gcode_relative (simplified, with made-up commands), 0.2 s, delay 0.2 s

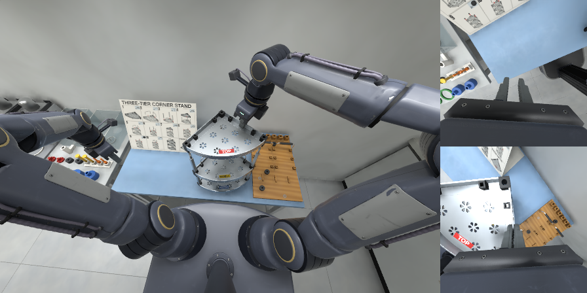R 402 -47 393, 11 13 -98, 82 -58 1, 3. L 309 476 231, 0 0 -100, -50 -86 0, 20. Base. Camera 41 7 785, 55 4 -83, 8 -100 0

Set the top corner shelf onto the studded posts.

T1 G91 G1 X0.0 Y0.0 Z0.0 A0.0 B0.0 C0.0 S0.2
